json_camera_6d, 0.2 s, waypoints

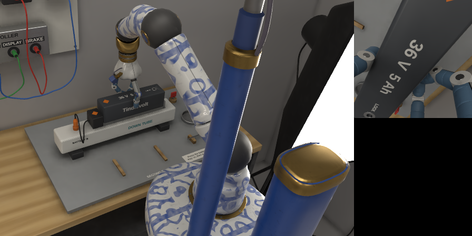R -170 -75 1398, -7 80 60, -57 -52 64, 39, tips 0 -54 145, 3 14 138, -7 14 138. Base. Camera 1797, 11 -78 -61
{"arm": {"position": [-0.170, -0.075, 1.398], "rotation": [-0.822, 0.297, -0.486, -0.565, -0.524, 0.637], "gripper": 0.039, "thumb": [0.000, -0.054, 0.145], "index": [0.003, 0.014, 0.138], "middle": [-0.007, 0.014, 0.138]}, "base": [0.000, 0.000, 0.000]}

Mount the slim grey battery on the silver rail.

{"arm": {"position": [-0.170, -0.077, 1.397], "rotation": [-0.822, 0.300, -0.483, -0.566, -0.517, 0.642], "gripper": 0.025, "thumb": [0.000, 0.005, 0.122], "index": [-0.021, -0.011, 0.109], "middle": [0.016, -0.010, 0.113]}, "base": [0.000, 0.000, -0.001]}
